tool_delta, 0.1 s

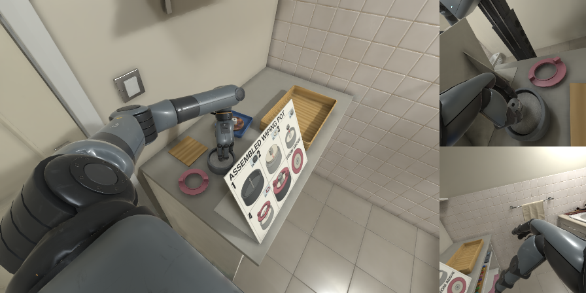R 499 316 86, -24 61 76, 89 -18 42, 96, tips 17 -13 122, 29 106 123, 6 107 125, -18 107 121. L 7 617 500, 0 100 0, -13 0 99, 27, tips 17 -25 123, 26 -69 125, 6 -68 125, -14 -43 57. Base. Head 38 49. Camera 695, 0 76 65, 100 0 0

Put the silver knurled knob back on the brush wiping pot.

R500500500 L499500500499500474504t500503500i500498500m500498500r500500501 B500500500
